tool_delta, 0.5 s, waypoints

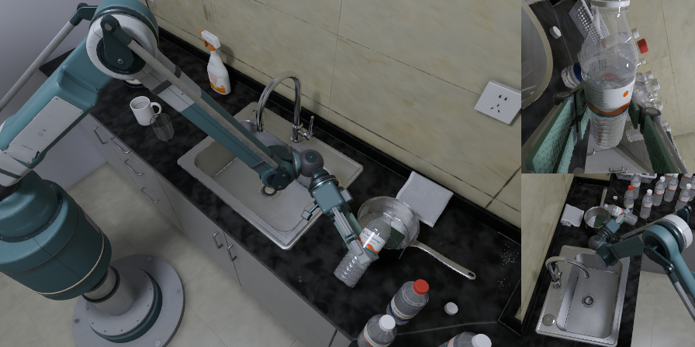R 214 911 388, 41 20 -89, -32 -88 -34, 57. Camera 1850, -5 80 59, 100 7 0

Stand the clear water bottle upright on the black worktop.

R488500496510500521495
